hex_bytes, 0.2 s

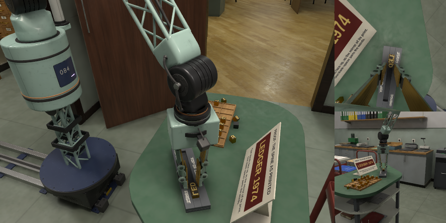R 41 600 505, 0 100 0, -99 0 -14, 30. Camera 647, -3 57 82, 100 6 0

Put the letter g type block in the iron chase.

7EA7F474F800800800D47
